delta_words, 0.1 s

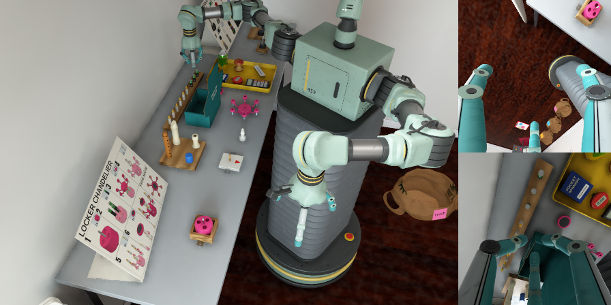R -197 1047 1593, 0 100 0, 93 0 -37, 29, tips 0 -23 146, 20 11 146, -20 11 146. L 167 834 572, 0 100 0, -71 0 70, 142, tips 0 82 147, 71 -41 147, -71 -41 147. Base. Camera 1236, -2 72 69, 100 2 0

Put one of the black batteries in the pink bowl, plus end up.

R left 4 down 31 away 57 ccw 3 open 1t500500500i500500500m500500500 L right 0 tipaway 0 B500500500
